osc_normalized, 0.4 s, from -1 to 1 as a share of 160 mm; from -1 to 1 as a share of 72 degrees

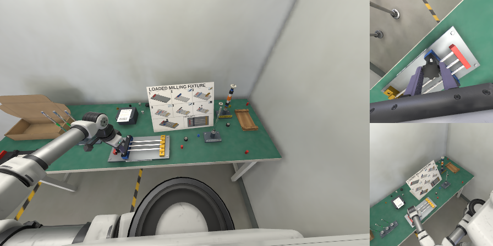R 574 321 114, 0 0 -100, 47 88 0, 34. Base. Head -3 50. Camera 247 -4 695, 64 -3 -77, -5 -100 0

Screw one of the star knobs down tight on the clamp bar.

[-0.001, -0.001, -0.122, -0.001, 0.001, 0.039, 1.00, 0.000, 0.000, 0.000, 0.000, 0.000]
